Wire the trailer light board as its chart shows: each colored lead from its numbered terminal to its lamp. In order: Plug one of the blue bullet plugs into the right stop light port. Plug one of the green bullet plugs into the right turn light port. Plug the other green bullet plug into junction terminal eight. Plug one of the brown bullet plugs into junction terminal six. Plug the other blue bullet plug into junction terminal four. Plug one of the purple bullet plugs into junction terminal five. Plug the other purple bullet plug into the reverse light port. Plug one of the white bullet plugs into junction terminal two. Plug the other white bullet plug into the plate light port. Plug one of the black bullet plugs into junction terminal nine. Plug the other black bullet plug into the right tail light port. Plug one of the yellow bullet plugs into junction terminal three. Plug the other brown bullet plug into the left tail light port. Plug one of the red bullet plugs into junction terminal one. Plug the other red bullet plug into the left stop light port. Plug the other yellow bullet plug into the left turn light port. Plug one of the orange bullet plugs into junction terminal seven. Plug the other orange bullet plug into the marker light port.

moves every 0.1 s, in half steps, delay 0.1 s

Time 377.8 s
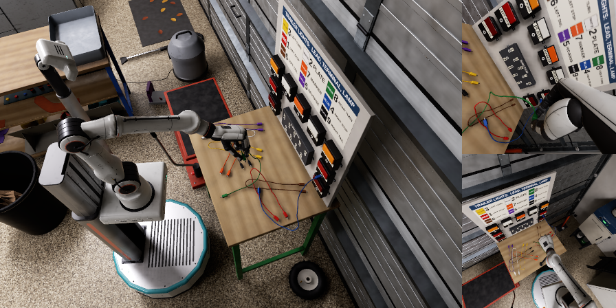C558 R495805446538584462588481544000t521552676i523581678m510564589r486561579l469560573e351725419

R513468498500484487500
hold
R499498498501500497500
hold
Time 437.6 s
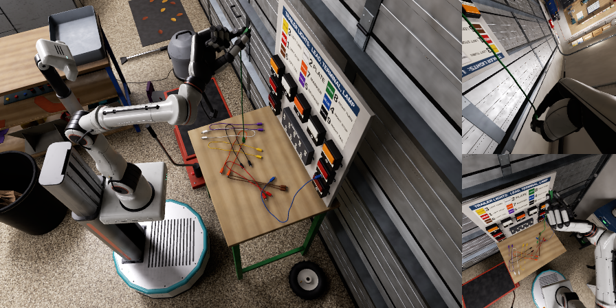C558 R498661460585458530467500594000t522552676i523580678m510564589r486561579l469560573e359724426

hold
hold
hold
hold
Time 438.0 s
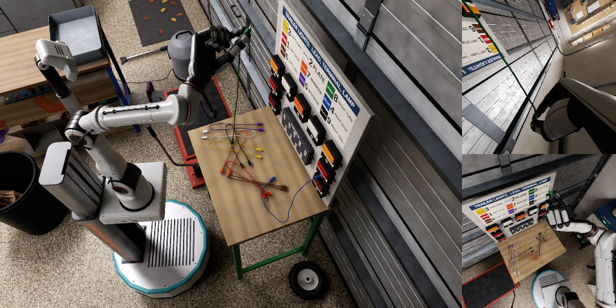C558 R498661460585458530467500594000t522552676i523580678m510564589r486561579l469560573e359724426

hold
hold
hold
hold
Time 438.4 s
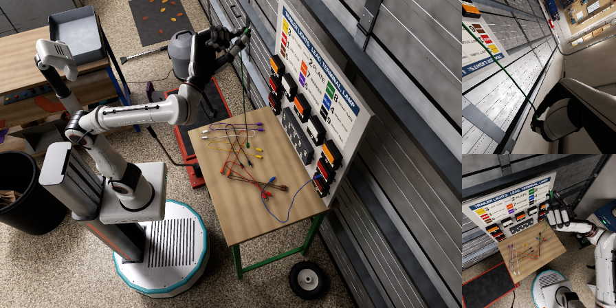C558 R498661460585458530467500594000t522552676i523580678m510564589r486561579l469560573e359724426

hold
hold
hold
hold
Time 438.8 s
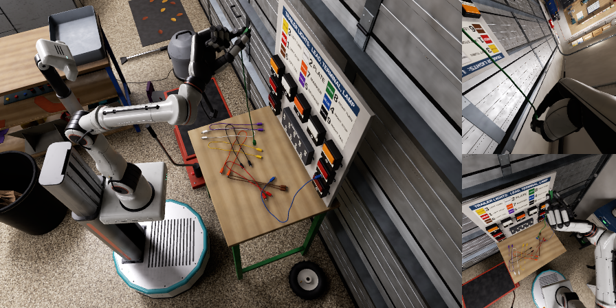C558 R498661460585458530467500594000t522552676i523580678m510564589r486561579l469560573e359724426

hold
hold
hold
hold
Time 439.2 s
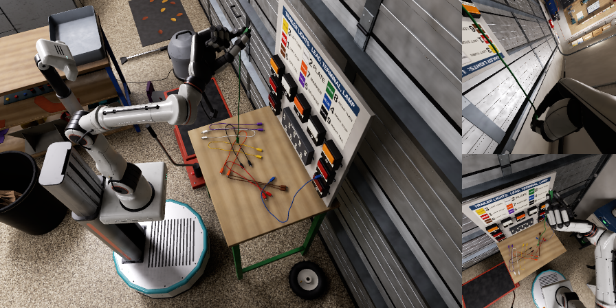C558 R498661460585458530467500594000t522552676i523580678m510564589r486561579l469560573e359724426

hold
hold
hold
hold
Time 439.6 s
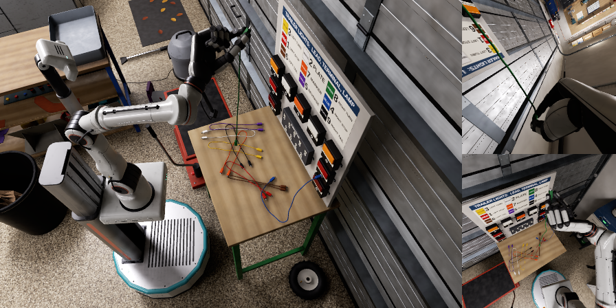C558 R498661460585458530467500594000t522552676i523580678m510564589r486561579l469560573e358724426

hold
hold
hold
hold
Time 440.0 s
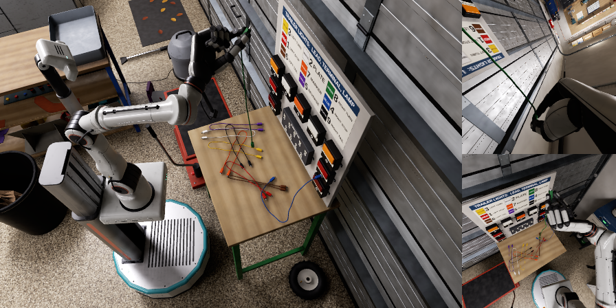C558 R498661460585458530467500594000t522552676i523580678m510564589r486561579l469560573e359724426

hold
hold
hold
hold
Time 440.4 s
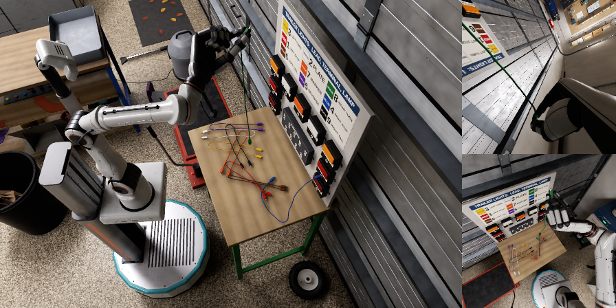C558 R498661460585458530467500594000t522552676i523580678m510564589r486561579l469560573e359724426

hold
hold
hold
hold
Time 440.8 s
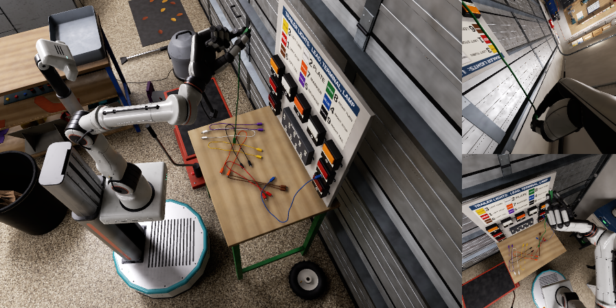C558 R498661460585458530467500594000t522552676i523580678m510564589r486561579l469560573e359724426

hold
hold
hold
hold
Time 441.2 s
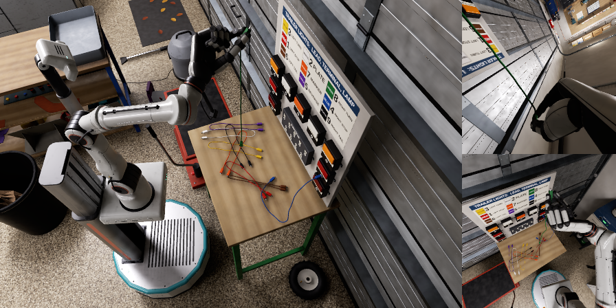C558 R498661460585458530467500594000t522552676i523580678m510564589r486561579l469560573e358724426

Rt504520493i503481493
hold
hold
hold
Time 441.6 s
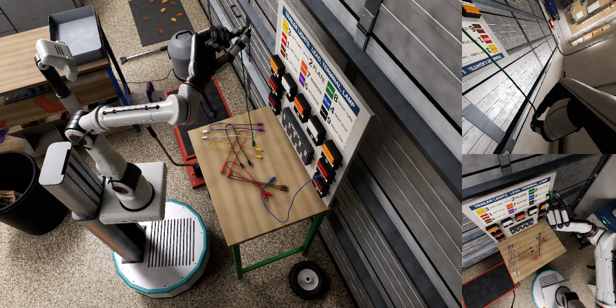C558 R498661460585458530467500594000t522552676i523580678m510564589r486561579l469560573e359724426

hold
hold
hold
hold
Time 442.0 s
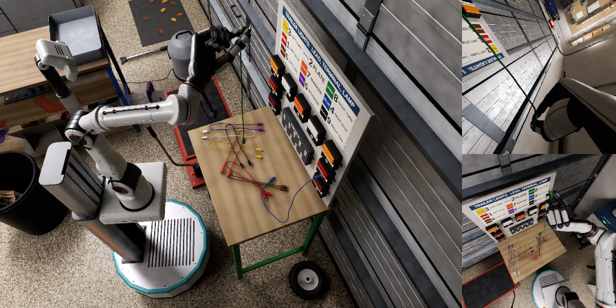C558 R498661460585458530467500594000t522552676i523580678m510564589r486561579l469560573e359724426

hold
hold
hold
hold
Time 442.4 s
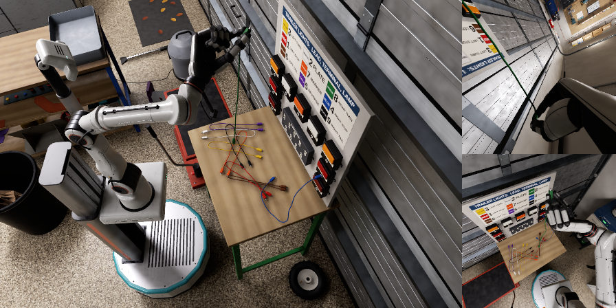C558 R498661460585458530467500594000t522552676i523580678m510564589r486561579l469560573e358724426

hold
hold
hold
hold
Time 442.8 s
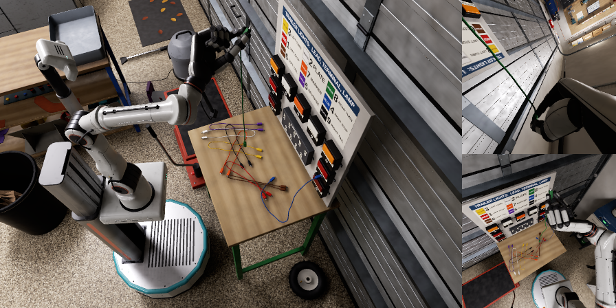C558 R498661460585458530467500594000t522552676i523580678m510564589r486561579l469560573e359724426

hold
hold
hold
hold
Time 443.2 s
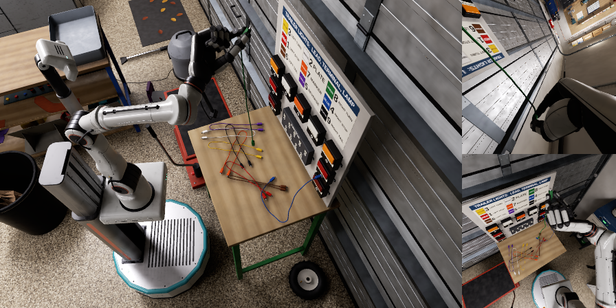C558 R498661460585458530467500594000t522552676i523580678m510564589r486561579l469560573e359724426

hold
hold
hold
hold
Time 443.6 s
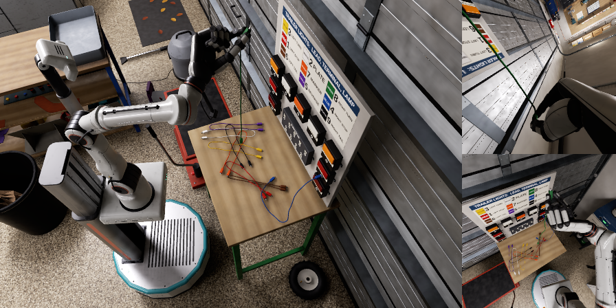C558 R498661460585458530467500594000t522552676i523580678m510564589r486561579l469560573e359724426

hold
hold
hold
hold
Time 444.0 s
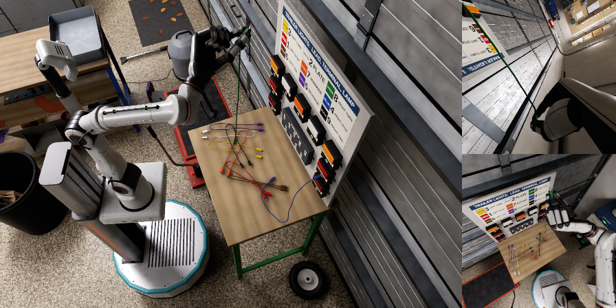C558 R498661460585458530467500594000t522552676i523580678m510564589r486561579l469560573e358724426

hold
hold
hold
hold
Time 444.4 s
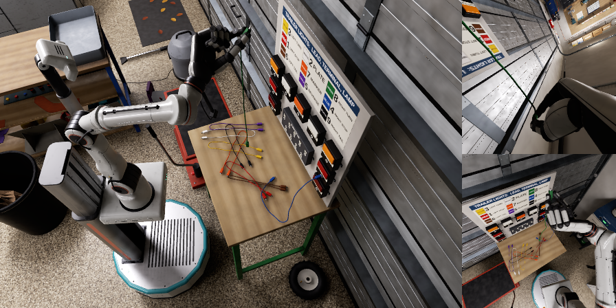C558 R498661460585458530467500594000t522552676i523580678m510564589r486561579l469560573e359724426

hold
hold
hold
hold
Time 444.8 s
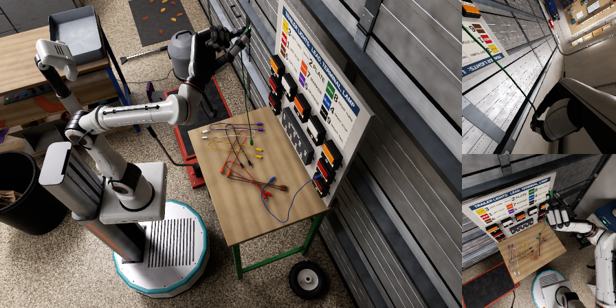C558 R498661460585458530467500594000t522552676i523580678m510564589r486561579l469560573e359724426

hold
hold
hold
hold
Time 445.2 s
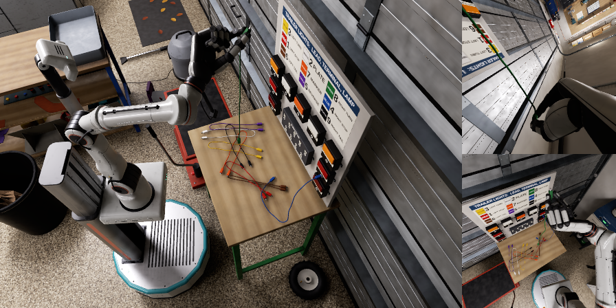C558 R498661460585458530467500594000t522552676i523580678m510564589r486561579l469560573e359724426

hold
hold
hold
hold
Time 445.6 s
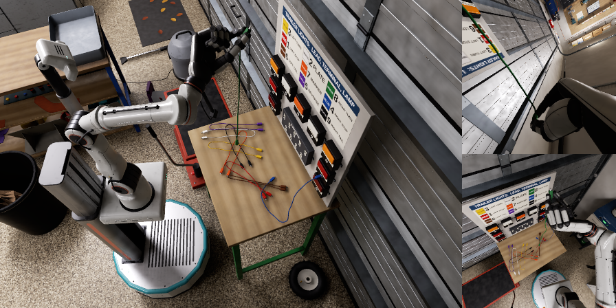C558 R498661460585458530467500594000t522552676i523580678m510564589r486561579l469560573e358724426

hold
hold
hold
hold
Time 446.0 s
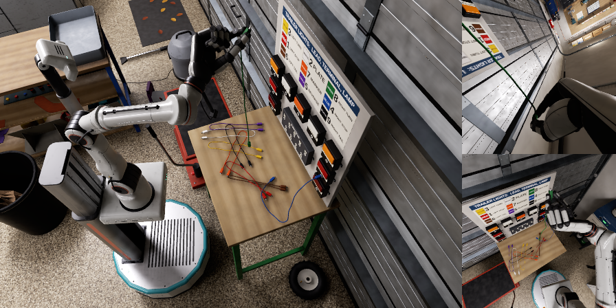C558 R498661460585458530467500594000t522552676i523580678m510564589r486561579l469560573e359724426

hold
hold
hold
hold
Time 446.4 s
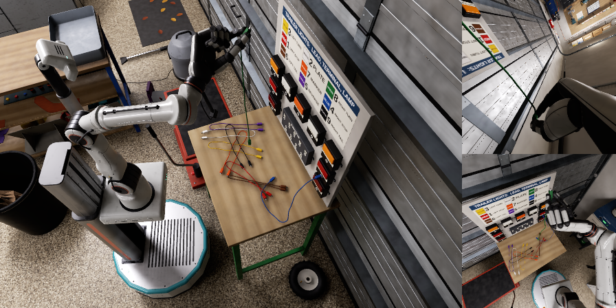C558 R498661460585458530467500594000t522552676i523580678m510564589r486561579l469560573e359724426

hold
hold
Rt502520493
hold
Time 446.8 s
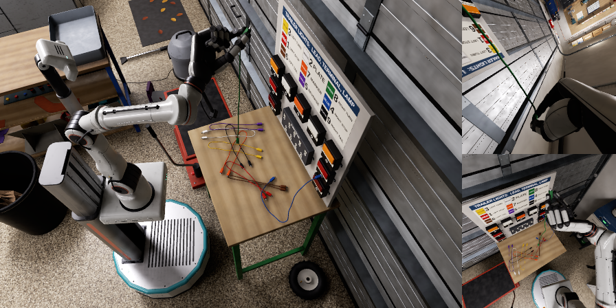C558 R498661460585458530467500594000t522552676i523580678m510564589r486561579l469560573e358724426

hold
R498502496
R496522482
R495546467
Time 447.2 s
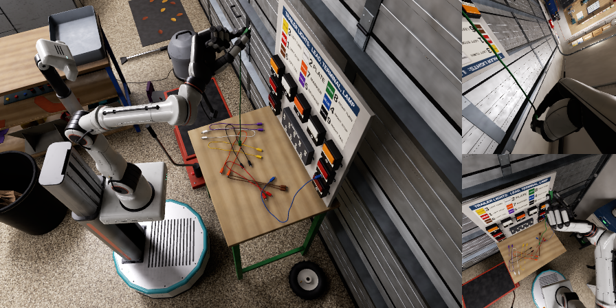C558 R498662460585458530467500594000t521552676i523580678m510564589r486561579l469560573e358724426

R494566452
R495578444
R494584441499500503500
R495588438497500508500
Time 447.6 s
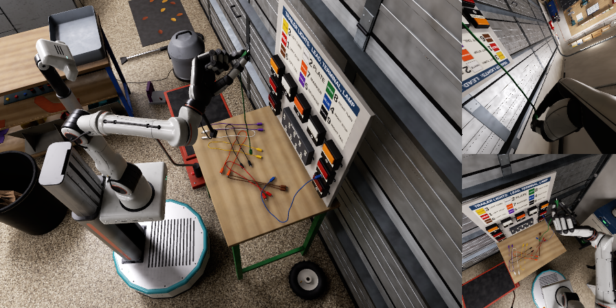C558 R497677449585457530467500594000t521552676i523580678m510564589r486561579l469560573e355724427

R494588436496500511500
R494586436495502513500
R492586437494502516500
R492586437493500519500
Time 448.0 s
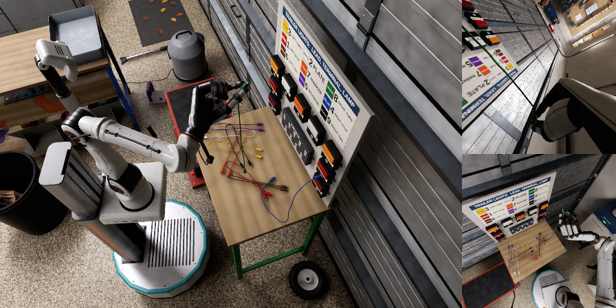C558 R495696436588465531467500594000t521552676i523580678m510564589r486561579l469560573e355724429

R495584438493500519500
R495586438493500519500
R495588440493502519500
R501588442493502519500
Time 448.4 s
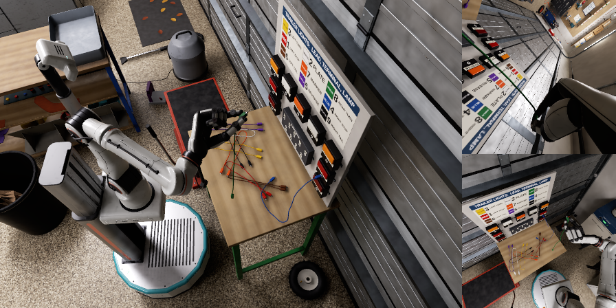C558 R493716423592478533467500594000t521552676i523580678m510564589r486561579l469560573e359724429

R511592448493500519500
R521594456493500519500
R536594469493502519500
R546590480493502519500
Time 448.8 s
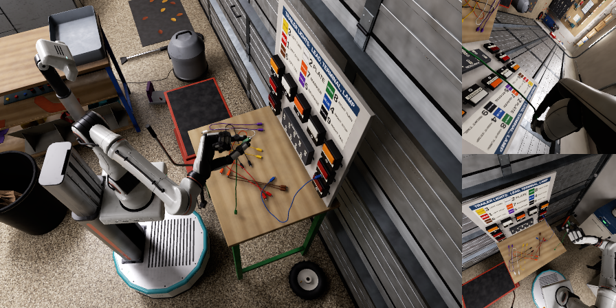C558 R497736412594491533467500594000t521552676i523580678m510564589r486561579l469560573e366723424

R556584493493500519500
R563580503493500519500
R570574511493502519500
R572572516493502519500
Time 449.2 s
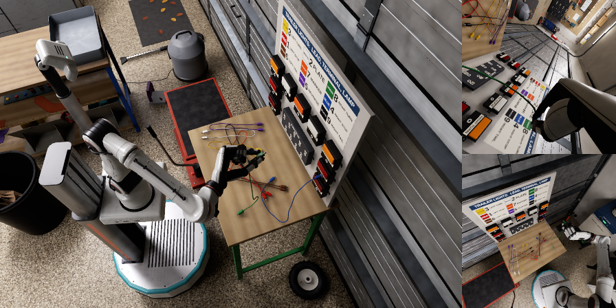C558 R510756411594505534466500594000t521552676i523580678m510564589r486561579l469560573e376724417

R574568520493502519500
R577568521493502517500
R577566521494502516500
R574566520495502518500
